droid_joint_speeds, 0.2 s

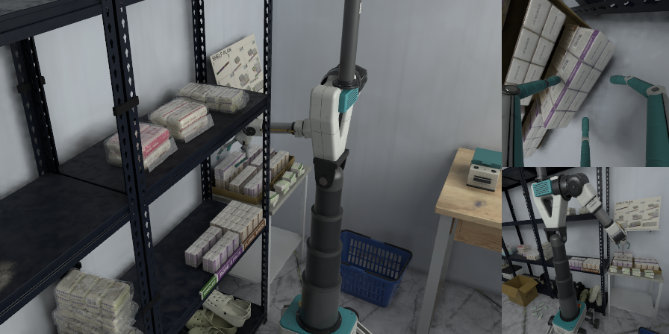R joints 19 33 -23 76 29 -51 14, 681 -418 821, 56 0 -83, 83 1 56, 105, tips 0 -59 200, 51 29 200, -50 29 200. Torso joints 533. Base. Camera -549 1659 2117, 41 -77 -49, -88 -47 0

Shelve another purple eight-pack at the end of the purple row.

[0.04, -0.08, -0.04, -0.27, 0.01, 0.20, -0.09, 0.40, 0.000, 0.000, 0.000, 0.000, 0.000, 0.000, 0.000, 0.000, 0.000, 0.000, 0.000, 0.000, 0.00]
